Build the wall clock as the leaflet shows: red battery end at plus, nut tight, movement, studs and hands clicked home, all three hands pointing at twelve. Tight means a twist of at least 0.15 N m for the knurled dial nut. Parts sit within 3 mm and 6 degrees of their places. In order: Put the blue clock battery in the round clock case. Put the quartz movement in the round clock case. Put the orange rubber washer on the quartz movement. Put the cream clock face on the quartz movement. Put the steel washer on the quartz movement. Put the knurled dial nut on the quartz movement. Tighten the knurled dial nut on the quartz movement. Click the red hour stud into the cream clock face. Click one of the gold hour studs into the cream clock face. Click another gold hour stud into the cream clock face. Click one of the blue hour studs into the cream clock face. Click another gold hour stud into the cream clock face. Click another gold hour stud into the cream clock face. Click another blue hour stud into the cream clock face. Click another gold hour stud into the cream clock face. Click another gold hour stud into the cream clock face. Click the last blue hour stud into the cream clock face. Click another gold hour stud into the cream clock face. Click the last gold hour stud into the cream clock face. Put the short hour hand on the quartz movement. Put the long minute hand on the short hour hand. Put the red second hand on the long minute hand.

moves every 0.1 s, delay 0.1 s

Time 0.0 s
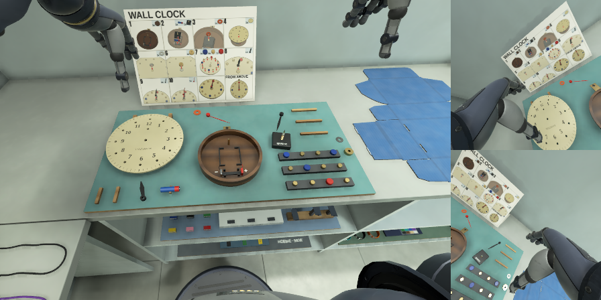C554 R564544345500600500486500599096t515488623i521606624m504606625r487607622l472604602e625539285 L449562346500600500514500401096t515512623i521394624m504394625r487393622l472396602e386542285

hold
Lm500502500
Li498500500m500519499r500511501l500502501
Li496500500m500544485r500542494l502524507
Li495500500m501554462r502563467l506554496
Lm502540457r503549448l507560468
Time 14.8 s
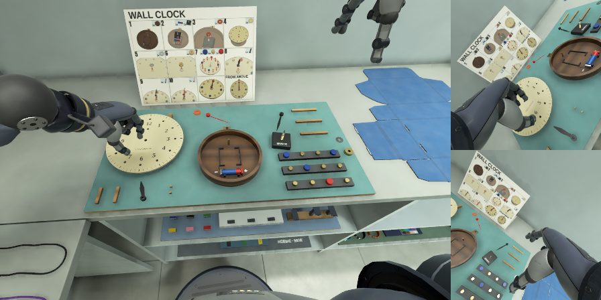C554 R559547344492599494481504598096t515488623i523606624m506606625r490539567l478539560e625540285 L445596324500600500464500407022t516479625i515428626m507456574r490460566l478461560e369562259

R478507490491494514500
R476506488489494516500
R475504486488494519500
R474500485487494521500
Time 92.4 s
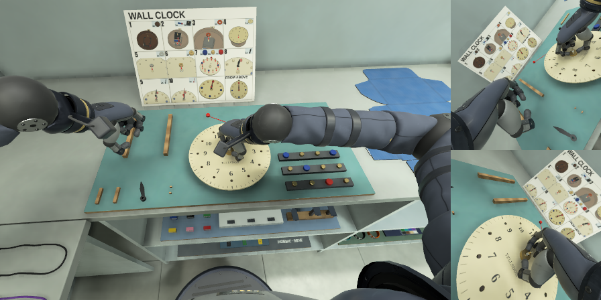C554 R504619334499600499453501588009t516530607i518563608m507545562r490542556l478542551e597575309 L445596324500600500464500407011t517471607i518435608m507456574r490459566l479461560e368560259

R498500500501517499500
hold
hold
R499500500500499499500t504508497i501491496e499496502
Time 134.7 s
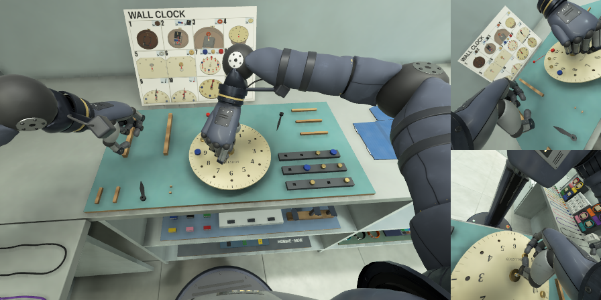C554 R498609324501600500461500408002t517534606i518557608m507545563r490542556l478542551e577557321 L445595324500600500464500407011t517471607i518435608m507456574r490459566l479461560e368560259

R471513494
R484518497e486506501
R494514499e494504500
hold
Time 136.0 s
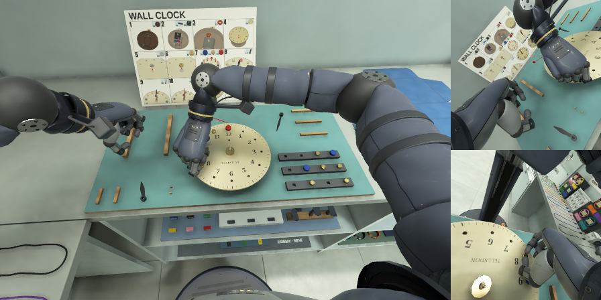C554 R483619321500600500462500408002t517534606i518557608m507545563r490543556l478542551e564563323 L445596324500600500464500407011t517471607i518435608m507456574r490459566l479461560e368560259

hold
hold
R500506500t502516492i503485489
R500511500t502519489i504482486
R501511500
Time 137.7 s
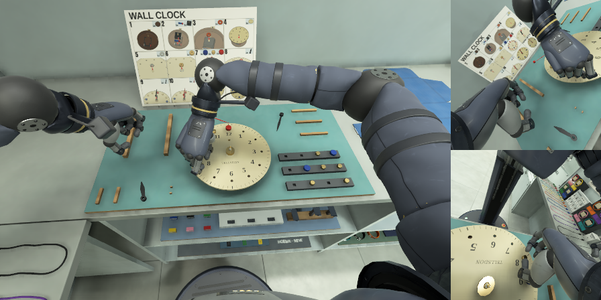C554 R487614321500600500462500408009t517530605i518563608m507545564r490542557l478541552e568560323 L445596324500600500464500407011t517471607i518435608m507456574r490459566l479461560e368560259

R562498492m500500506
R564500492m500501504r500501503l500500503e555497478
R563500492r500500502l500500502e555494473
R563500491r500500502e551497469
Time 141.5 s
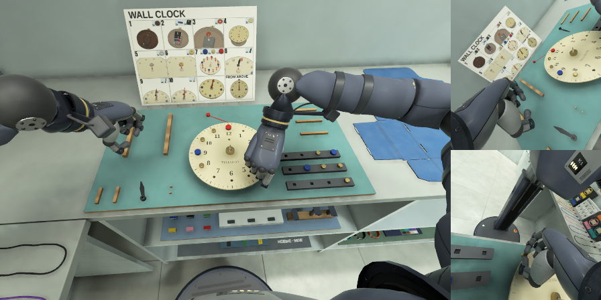C554 R522615312501600500462500407001t518534606i520557608m507544563r490541557l478540552e600560311 L445595324500600500464500407011t517471607i518435608m507456574r490459566l479461560e368560259

R448498500e456500520
R455499501r499502499e461500515
R466503501e469503510
R476504500e478503506
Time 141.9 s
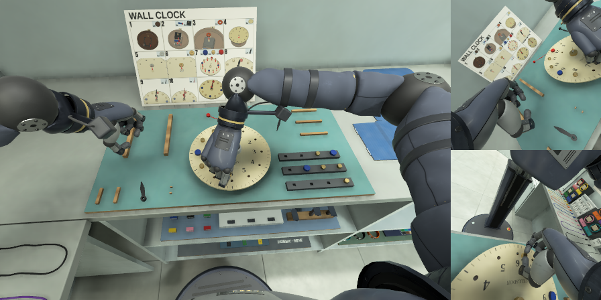C554 R501615312501600500462500407001t518534606i520557608m507545563r490542556l478541551e581561320 L445596324500600500464500407011t517471607i518435608m507456574r490459566l479461560e368560259

R487503500
hold
R500501500
R500500500
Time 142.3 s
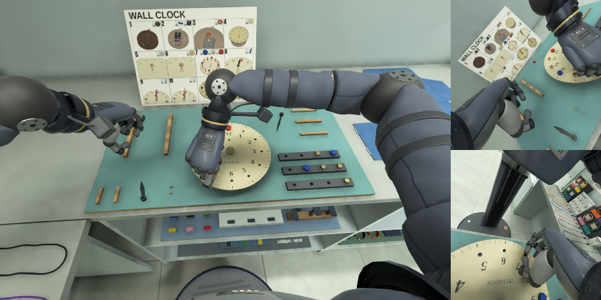C554 R492616313500600500462500407001t518534606i520557608m507545563r490543556l478541551e574562322 L445596324500600500464500407011t517471607i518435608m507456574r490459566l479461560e368560259

hold
hold
hold
R499501501
R498502501
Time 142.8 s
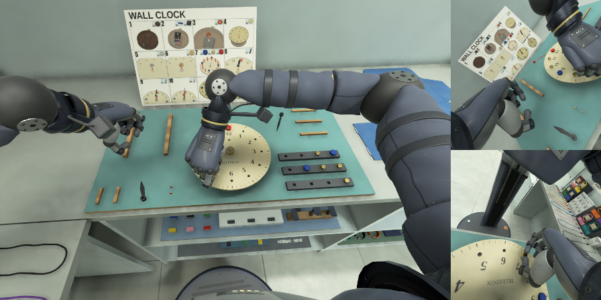C554 R492617313500600500462500407001t518534606i520557608m507545563r490543556l478541551e574562322 L445596324500600500464500407011t517471607i518435608m507456574r490459566l479461560e368560259

R499504501
R500506500
R500504500
hold
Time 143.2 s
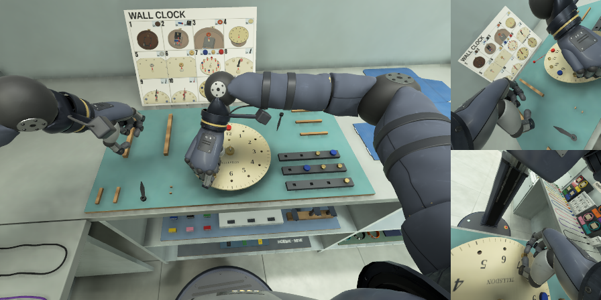C554 R492618313500600500462500407001t518534606i520557608m507545563r490543556l478541551e574563322 L445596324500600500464500407011t517471607i518435608m507456574r490459566l479461560e368560259

Rt502511495
hold
R500501500t503513494i502487492
R500507500t503518489i503482487
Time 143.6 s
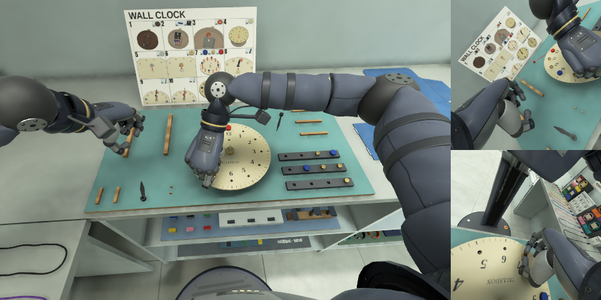C554 R492618313500600500462500407001t518535606i519557608m507545563r490543556l478541551e573563322 L445596324500600500464500407011t517471607i518435608m507456574r490459566l479461560e368560259

R500512500t503519489
R500511500t502520489i504481487
R500510500
hold
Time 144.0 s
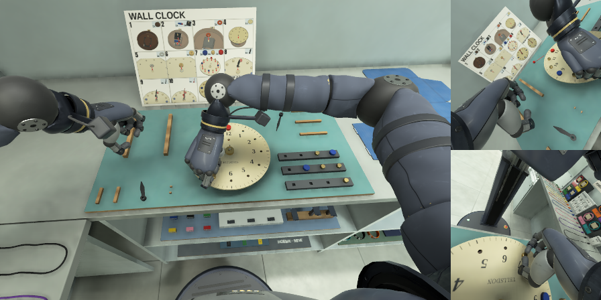C553 R491619314500600501462501407001t519534605i519557608m507545563r490543556l478541551e573564322 L445596324500600500464500407011t517471607i518435608m507456574r490459566l479461560e368560259

hold
R500504500t501515493i503485491
R500498500t500505498i501494498
R500497500t500499500i500501500
R502497500t500497500i500502500
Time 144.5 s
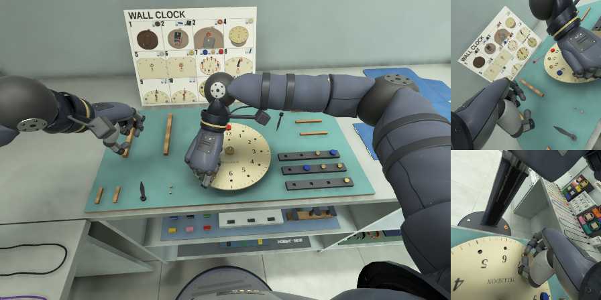C554 R492619313500600500462500407001t519534606i519557608m507545563r490543556l478541551e573564322 L445596324500600500464500407011t517471607i518435608m507456574r490459566l479461560e368560259

R510491501t500496499i500504499
R522486503t500495500i500504499e520489496
R538491506t499495501i499508500m500499505r500498504l500500503e533491491
R552500508i499506500m500499506r500499503l500499503e545497484
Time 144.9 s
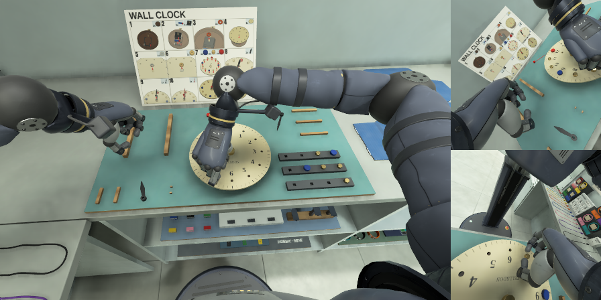C554 R496615314500600501462501407007t519530605i519561608m507545563r490543556l478541551e578561321 L445596324500600500464500407011t517471607i518435608m507456574r490459566l479461560e369560259

R559505509m500500506r500498507l501498506e548500479
R561506510m500500506r500500504e546499476
R561507509t499500500m500500505r500500504l500500503e543498474
R560507509r500500502l500500502e539498473
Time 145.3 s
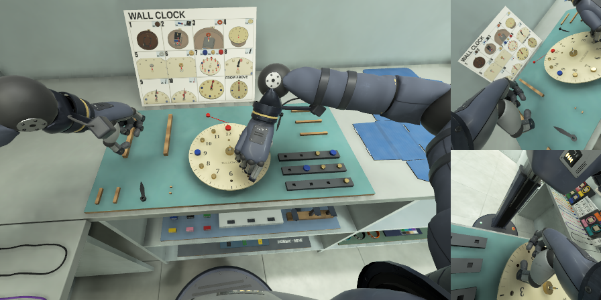C554 R523617318499600501462500407013t518527606i518567608m507544571r490541563l478539557e597561312 L445596324500600500464500407011t517471607i518435608m507456574r490459566l479461560e368560259

R556506509m500500502r500500502e533498474
R552505508e527498476
R545506507r500499501l501500501e521497480
R537509506r500499501
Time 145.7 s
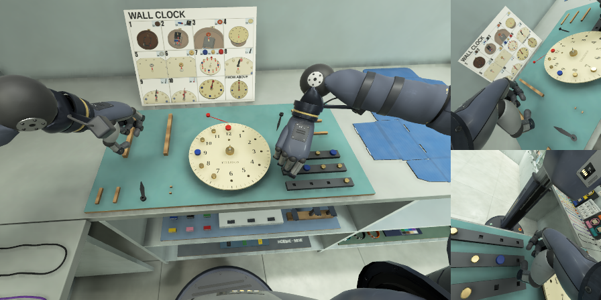C554 R547619322499600500462500407013t517527606i518567608m507544574r490541565l478539559e613560301 L445596324500600500464500407011t517471607i518435608m507456574r490459566l479461560e368560259

R524512504
R512515502
R504512501
R501505500
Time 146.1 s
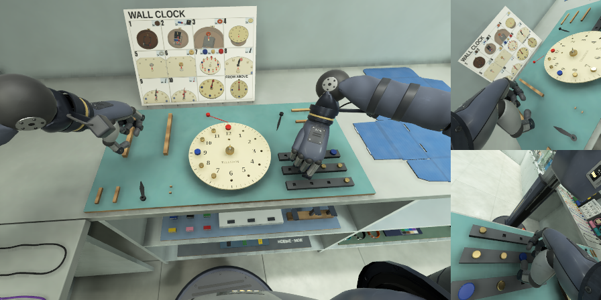C554 R556624323500600500462500407013t517527606i518567608m507544574r490540566l479539560e617560296 L445595324500600500464500407011t517471607i518435608m507456574r490459566l479461560e368560259

R500501500
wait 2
R500501500t500504500i500496500
R500501501t500505500i500495500
Ri500495500
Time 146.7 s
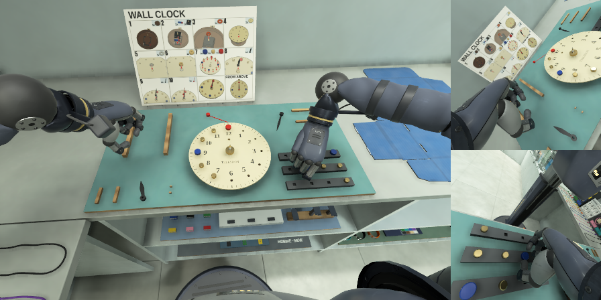C554 R556625323500600500462500407012t517528606i518566608m507544574r490540566l479539560e617560296 L445595324500600500464500407011t517471607i518435608m507456574r490459566l479461560e368560259

Ri501495500
Ri500495500
Rt500502500i500498500
Rt501501499i501497498m500500499
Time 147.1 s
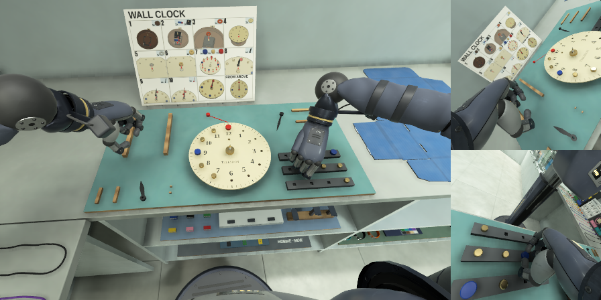C554 R556625324500600500462500407005t517532606i518560608m507544574r490540566l479539560e617560296 L445595324500600500464500407011t517471607i518435608m507456574r490459566l479461560e368560259

Rt501506497i501494496m500500497r500500497l500500497
Rt501509495i502491494
R500499500i502491495m500500497r500500497l501500497
R500492500t501510495i502489495m500500497r500500497l501501498
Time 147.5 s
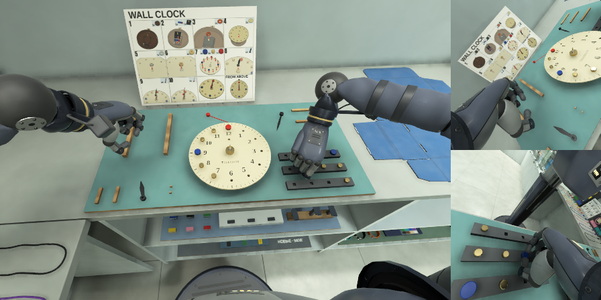C554 R556625324500600500462500407004t518532606i518560608m507544572r490540563l478539557e617560296 L445595324500600500464500407011t517471607i518435608m507456574r490459566l479461560e368560259

R498483499m500500497l501501498
R487479496t501510495m500500497r500500497l500500498
R473480493m500500497l500500498
R459487490m500500497r500501497l500500498e483497518
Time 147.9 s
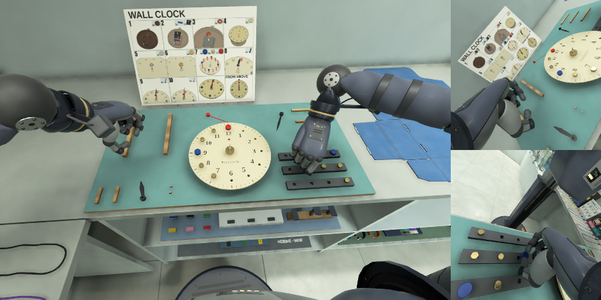C554 R554619323500600501462501407004t518533606i518560608m507544568r490540560l479540555e617559296 L445595324500600500464500407011t517471607i518435608m507456574r490459566l479461560e368560259

R449494488e475499524
R444497486m500500497r500501498l500501498e472502525
R445498485e468505525
R448498486e466503524
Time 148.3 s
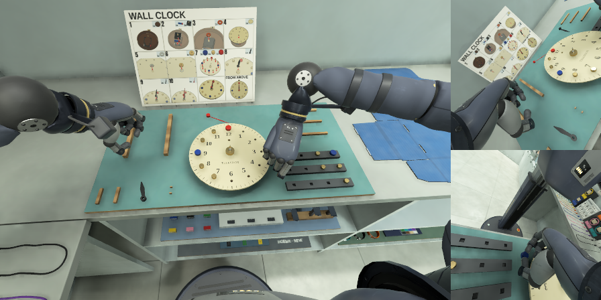C554 R534616318501600500462501407004t518533606i518560608m507544565r490541557l478540552e607559306 L445596324500600500464500407011t517471607i518435608m507456574r490459566l479461560e368560259

R452498488m500501499r500501499l500501499
R458498490
R464500491
R472502492
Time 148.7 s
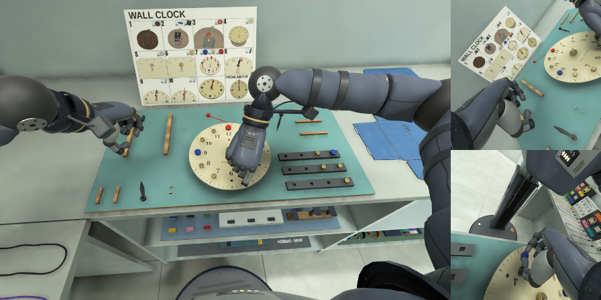C554 R513615313501600500462501407004t518533606i518560608m507545563r490542556l478542551e593560315 L445596324500600500464500407011t517471607i518435608m507456574r490459566l479461560e368560259

R480504495
R490503498e490499504
R496501499
hold
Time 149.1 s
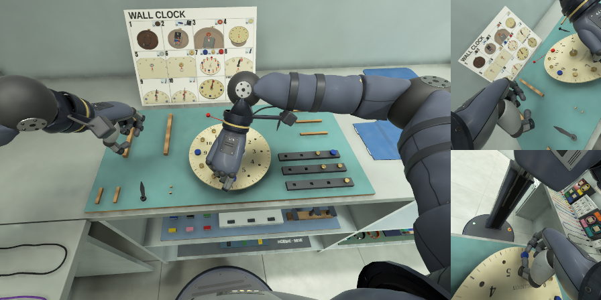C554 R504617310501600500462500407004t518533606i518560608m507545563r490542556l478542551e585562318 L445596324500600500464500407011t517471607i518435608m507456574r490459566l479461560e368560259

hold
hold
R499501500
R499502500
R499505500
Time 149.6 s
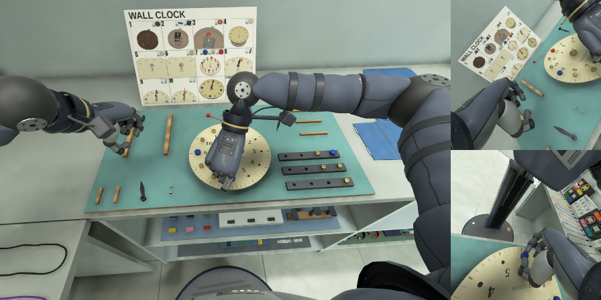C554 R503617310500600500462500407004t518533606i518560608m507545563r490542556l478542551e585561318 L445596324500600500464500407011t517471607i518435608m507456574r490459566l479461560e368560259

R500506500
R500504500t500510495i502488493r499501500
hold
hold
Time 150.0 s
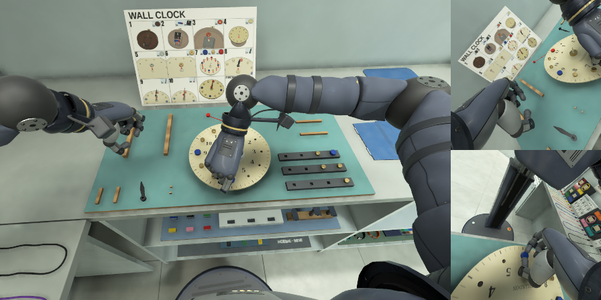C554 R503618310500600500462500407004t518533607i518559608m507545563r490542556l478542551e585562318 L445596324500600500464500407011t517471607i518435608m507456574r490459566l479461560e368560259

hold
R500507500t501516491i503484490
R500512500t502519489i504481487
R501512500
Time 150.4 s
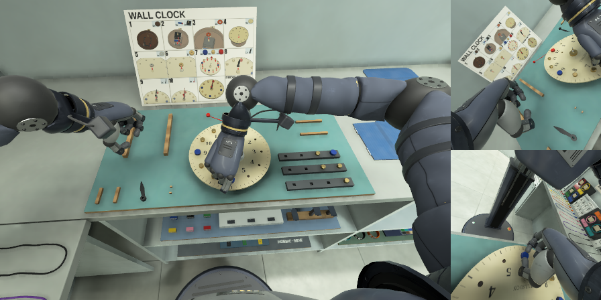C554 R503619310500600500462500407004t517533606i518560608m507545563r489543556l478542551e585563318 L445596324500600500464500407011t517471607i518435608m507456574r490459566l479461560e368560259

R501510500
hold
hold
R501503501t501510496i501489495
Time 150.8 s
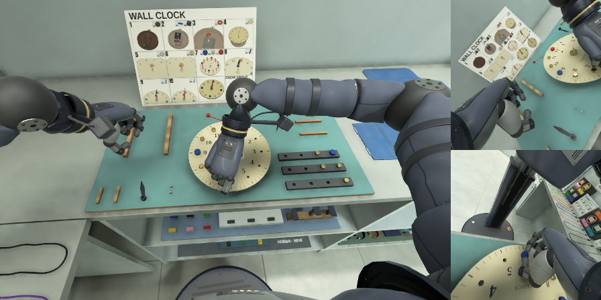C553 R503620311500600501462500407004t518533605i519560608m507545563r489543556l478542551e585564319 L445596324500600500464500407011t517471607i518435608m507456574r490459566l479461560e368560259

R501499501t500500501i500499500
R500499501t500498500i500501500
R502499500t501497501i501503500
R510492501t500497500i500504500
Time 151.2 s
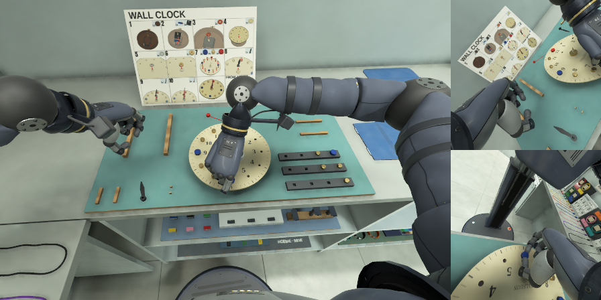C554 R503619310500600500462500407005t517532606i519560608m507545563r489543556l478542551e585563318 L445596324500600500464500407011t517471607i518435608m507456574r490459566l479461560e368560259

R522486504t500498499
R538490508500499500500t500500499i499502500m500499504r500498503l501499503e530490487
R552499511m500499506r501497504l500499503e539493480
R559505513500499500500t500500501m500500506r500498506l501498506e542496475
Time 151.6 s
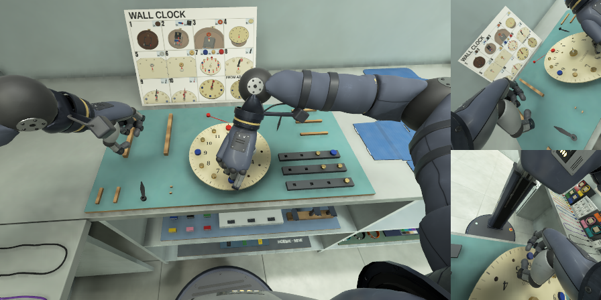C554 R512615312500600501463501407010t517529606i518564608m507544563r490542557l478542551e593561315 L445596324500600500464500407011t517471607i518435608m507456574r490459566l479461560e368560259

R561506513499498500500m500500506l500499503
R561505512m499500506r500500502l500500503
R560506512500499499500r500500502l500500502
R557506512500499499500m500500502e525496475
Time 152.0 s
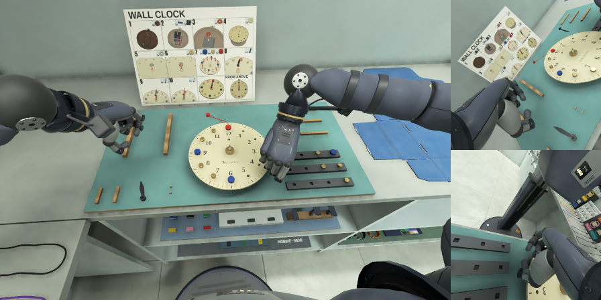C554 R538617318499600500465500406010t517529606i518565608m506544572r490540562l478540557e610559303 L445595324500600500464500407011t517471607i518435608m507456574r490459566l479461560e368560259

R552505512500498499500r500500502e520494479
R545506510r500500502l501500501
R537508508
R524512506
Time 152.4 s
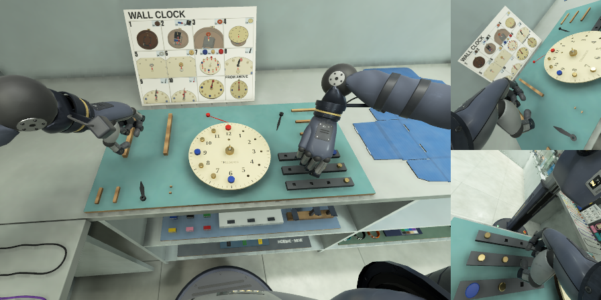C554 R561619323500600500466500406010t517529607i518565608m506544574r490540565l478540558e619558294 L445596324500600500464500407011t517471607i518435608m507456574r490459566l479461560e368560259

R513515503l500499501
R505512501
hold
R500501500
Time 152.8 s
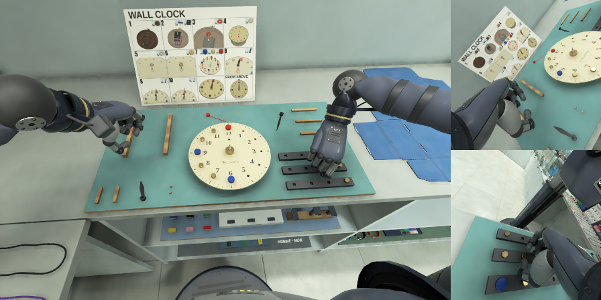C554 R568625324500600500466500406010t517529607i518565608m506544574r490540566l479539560e621559291 L445595324500600500464500407011t517471607i518435608m507456574r490459566l479461560e368560259

hold
hold
R498501500t500505500i500495500
R497502500
R498501500500499500500i500495500
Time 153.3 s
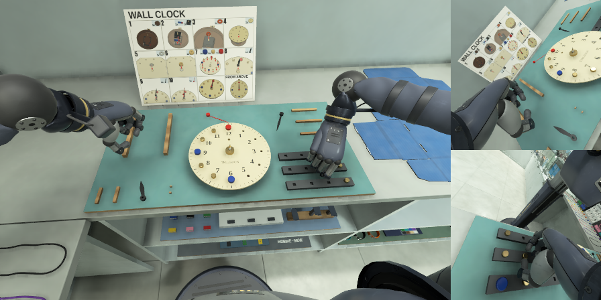C554 R568625324500600500466500406009t517529607i518564608m506544574r490540566l478539560e621560291 L445595324500600500464500407011t517471607i518435608m507456574r490459566l479461560e368560259

Rt500501500i501494500
Rt500497500
Rt500498499i500499499
Rt501504497i501497497m500500499r500500499l501500499
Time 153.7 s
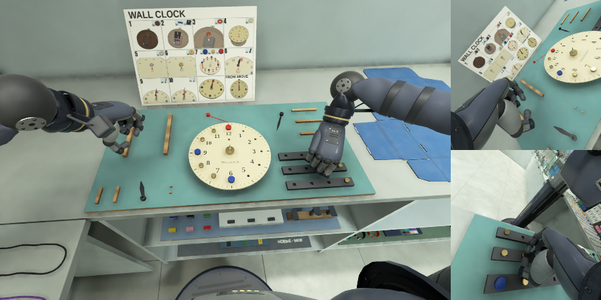C554 R567625324500600500467500405003t517532607i519557609m506544574r490540566l478539560e621560292 L445595324500600500464500407011t517471607i518435608m507456574r490459566l479461560e368560259

Rt501509496i501494496m500500497r500500497l501500497
Rt501510496i502491495
R500499499m500500497r500500497l501500497
R500492499t501510496i502489494m500500497r500500497l501500497
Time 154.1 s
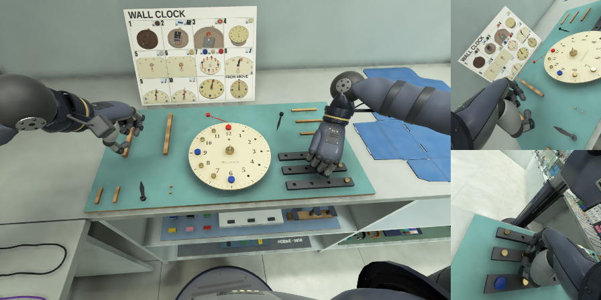C554 R567625324500600500467500405001t518534605i519557608m507544572r490540564l479539558e621560292 L445595324500600500464500407011t517471607i518435608m507456574r490459566l479461560e368560259

R498484499m500500497
R487479497500501500500i500489493m500500497r500500497l500500498
R473480495m500500497r500501497l500500498
R459487492500501500500e487497516
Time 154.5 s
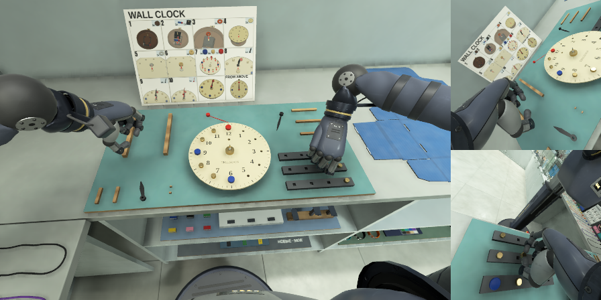C554 R565620324500600500467500406001t517534606i521556608m507544568r490540560l479539554e621558292 L445595324500600500464500407011t517471607i518435608m507456574r490459566l479461560e368560259

R449493490500501500500m500500497r500501498l500501498e481498522
R444497489500502500500e475501526
R445498489e473502526
R448498490500502501500m500501498r500501499l500501499
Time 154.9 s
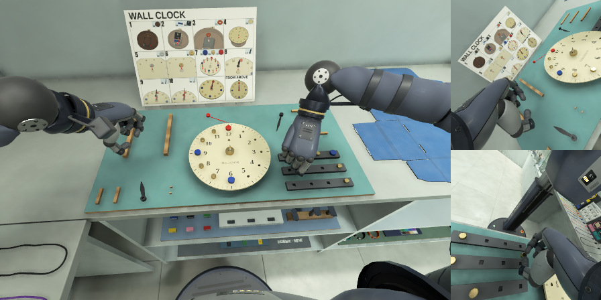C554 R545616320501600500465501406001t517534606i519556608m507544564r490541557l479540552e613558301 L445596324500600500464500407011t517471607i518435608m507456574r490459566l479461560e368560259

R452498490
R458498491500501501500
R464499492r499502499l500501500
R473502495500501501500
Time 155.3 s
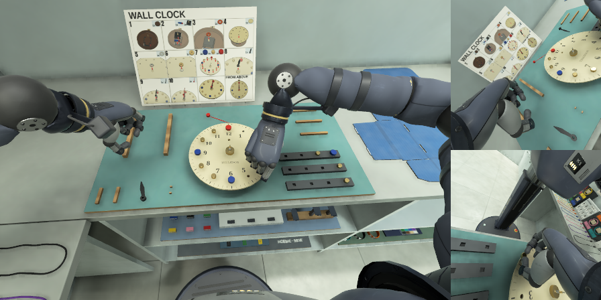C554 R526615316501600500463500407001t517534606i519556608m507545562r490541556l478541551e601560310 L445596324500600500464500407011t517471607i518435608m507456574r490459566l479461560e368560259

R481504496e486500508
R489503498e491499505
hold
hold
